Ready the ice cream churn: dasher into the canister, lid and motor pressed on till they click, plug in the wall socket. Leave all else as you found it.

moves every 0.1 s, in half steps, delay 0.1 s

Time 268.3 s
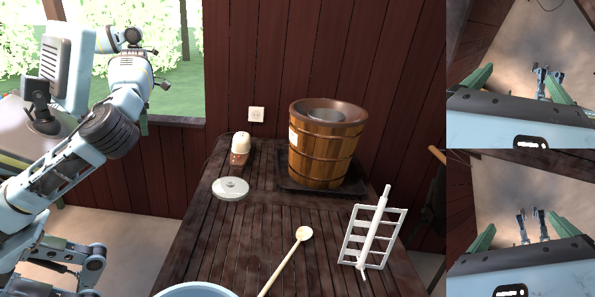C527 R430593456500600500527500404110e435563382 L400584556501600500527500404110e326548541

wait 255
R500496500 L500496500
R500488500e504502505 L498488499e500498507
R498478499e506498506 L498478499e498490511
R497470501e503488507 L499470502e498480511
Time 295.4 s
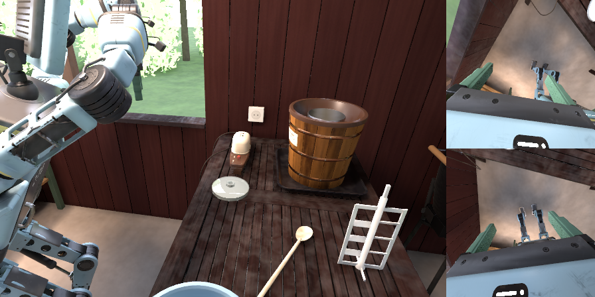C527 R429562456501600501527501404110e432542386 L399553556502600500527500404110e327524543

R498460499e492460502 L500458500e498460499
R500458500e492460502 L500458500e498458499
R500456500499500497500e490458501 L500456500e497456498
R498454499e488456500 L498454499499500497500e495454497
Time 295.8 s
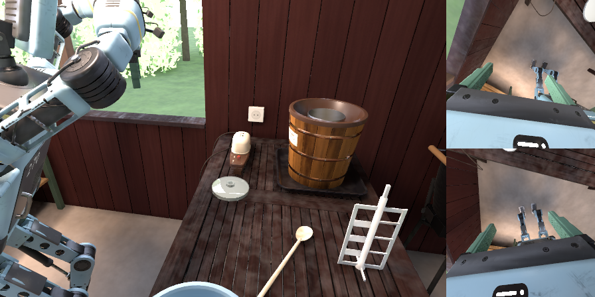C527 R429552456501600501527500404110e430532386 L399543556502600501527500404110e327514542

R498458499500500500500e488458500 L498458499e495456497
R498460499e488460500 L498460499e497456498
R500458500e487458499 L500458500e499454497
R500458500e484456499 L500458500e498454496
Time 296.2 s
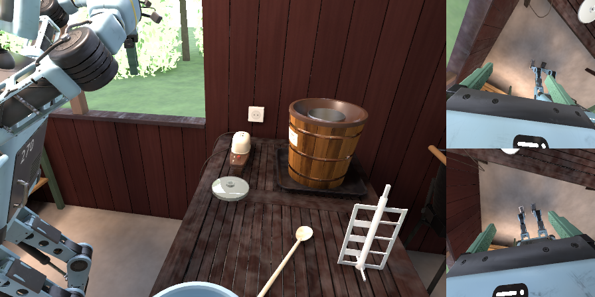C527 R429543455501600501527500404110e428523386 L399534556503600500527499404110e326504542

R500460500e482458498 L500460500e499454494
R500462500e481460500 L500462500e499456494
R502466501e478462500 L502466501e502456494
R502474501e477466499 L503474502501500503500e502458494
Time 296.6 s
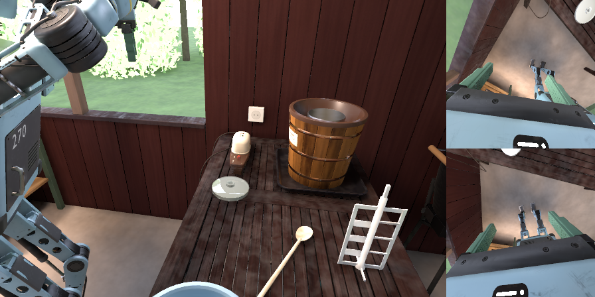C527 R429534456501600501527500404110e423514386 L399525556503600500527499404110e326495540

R504486500499500502500e479474499 L504486500e505466496
R506496502 L506496502499500502500
R506506502499500502500 L506506502499500502500
L503504502
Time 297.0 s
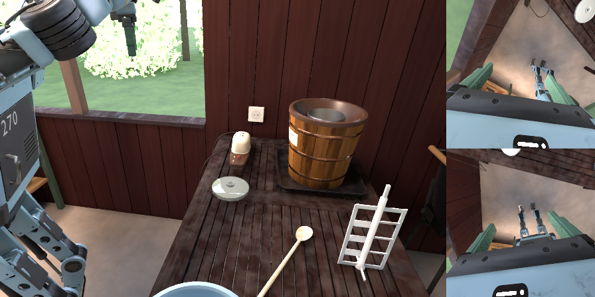C527 R429533456500600500527500404110e420511386 L400524556501600500527500404110e327490540

R498492499
hold
hold
hold
